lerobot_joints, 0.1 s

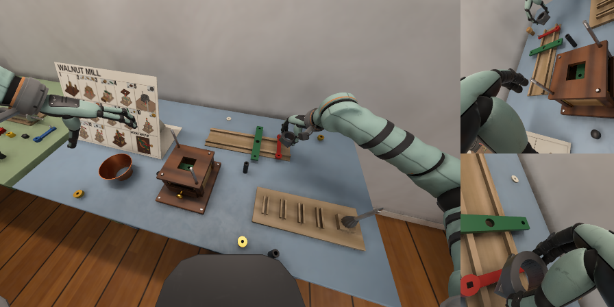R joints 53 62 -37 111 79 -83 57, 549 -214 104, 1 -1 -100, 94 34 0, 47, tips 15 10 105, 18 70 106, 3 69 107. L joints 67 107 -48 119 146 -67 -14, 421 299 241, 0 0 -100, -51 86 0, 81, tips 13 27 93, 17 -105 94, 3 -106 95. Torso joints 202. Base. Head 0 43. Camera 166 0 514, 60 0 -80, 0 -100 0
{"right_j1.pos": 53.4, "right_j2.pos": 61.8, "right_j3.pos": -36.9, "right_j4.pos": 110.9, "right_j5.pos": 79.2, "right_j6.pos": -83.1, "right_j7.pos": 57.3, "right_grip.pos": 58, "right_thumb_x.pos": 15.4, "right_thumb_y.pos": 9.8, "right_thumb_z.pos": 105.4, "right_index_x.pos": 18.4, "right_index_y.pos": 70.4, "right_index_z.pos": 106.2, "right_middle_x.pos": 3.5, "right_middle_y.pos": 68.5, "right_middle_z.pos": 106.5, "left_j1.pos": 66.9, "left_j2.pos": 107.4, "left_j3.pos": -47.5, "left_j4.pos": 119.0, "left_j5.pos": 146.0, "left_j6.pos": -66.6, "left_j7.pos": -14.1, "left_grip.pos": 100, "left_thumb_x.pos": 12.7, "left_thumb_y.pos": 26.9, "left_thumb_z.pos": 93.3, "left_index_x.pos": 17.5, "left_index_y.pos": -105.1, "left_index_z.pos": 93.8, "left_middle_x.pos": 3.4, "left_middle_y.pos": -105.9, "left_middle_z.pos": 94.9, "t1.pos": 202.2, "forward.pos": 0.0, "left.pos": 0.0, "turn_left.pos": 0.0, "pan.pos": 0.0, "tilt.pos": 42.9}

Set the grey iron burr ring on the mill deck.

{"right_j1.pos": 57.6, "right_j2.pos": 57.9, "right_j3.pos": -39.8, "right_j4.pos": 114.3, "right_j5.pos": 80.5, "right_j6.pos": -86.6, "right_j7.pos": 60.0, "right_grip.pos": 40, "right_thumb_x.pos": 15.6, "right_thumb_y.pos": 22.2, "right_thumb_z.pos": 104.4, "right_index_x.pos": 18.2, "right_index_y.pos": 62.6, "right_index_z.pos": 106.0, "right_middle_x.pos": 3.6, "right_middle_y.pos": 62.7, "right_middle_z.pos": 105.7, "left_j1.pos": 66.8, "left_j2.pos": 107.5, "left_j3.pos": -47.6, "left_j4.pos": 119.0, "left_j5.pos": 146.0, "left_j6.pos": -66.4, "left_j7.pos": -14.3, "left_grip.pos": 100, "left_thumb_x.pos": 12.6, "left_thumb_y.pos": 26.8, "left_thumb_z.pos": 93.3, "left_index_x.pos": 17.5, "left_index_y.pos": -105.1, "left_index_z.pos": 93.7, "left_middle_x.pos": 3.5, "left_middle_y.pos": -105.5, "left_middle_z.pos": 94.6, "t1.pos": 202.3, "forward.pos": 0.0, "left.pos": -0.1, "turn_left.pos": 0.0, "pan.pos": 0.0, "tilt.pos": 42.9}
